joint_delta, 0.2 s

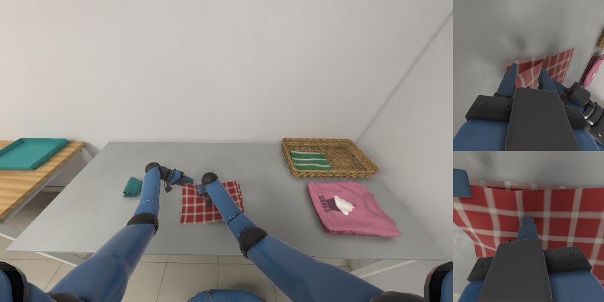R joints -32 34 58 1 -72 13, 610 121 818, 29 19 -94, 34 -94 -9, 0. L joints 16 37 50 42 -89 -16, 661 230 849, 17 -64 -75, -4 -76 64, 44. Torso joints 668. Base. Head 0 42. Camera 112 0 1601, 74 0 -67, 0 -100 0

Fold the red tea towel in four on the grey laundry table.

R501501488502509499500 L502507489499501499499 B500500500 E500501
